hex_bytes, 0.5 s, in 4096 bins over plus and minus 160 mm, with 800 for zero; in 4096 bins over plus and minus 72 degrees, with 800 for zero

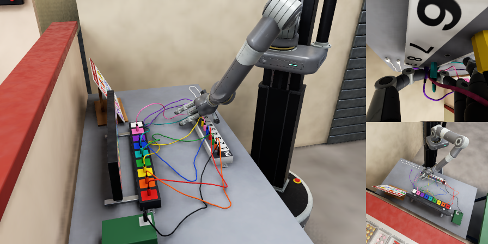R 58 684 1344, -37 66 65, -85 4 -52, 4, tips 0 -16 160, 30 94 176, 0 11 160, -30 94 176. Base. Camera 1535, -1 48 88, 100 1 0

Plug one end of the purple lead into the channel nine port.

7C17EF7E8807816811FFF800800800800800800800800800800800800800800800
